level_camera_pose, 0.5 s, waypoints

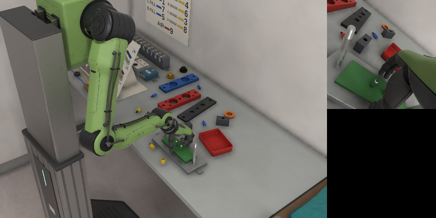R 88 1046 1143, 1 100 -2, 82 0 58, 64, tips 15 6 125, 23 85 126, 6 85 126, -10 40 63. Base. Camera 1085, 1 60 80, 100 -2 0
R522761536501600498582500558064t500500500i500500500m500500500r500500500 B500500500

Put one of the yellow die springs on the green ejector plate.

R520739536504600501582496558034t500514500i500485500m500485500r500500503
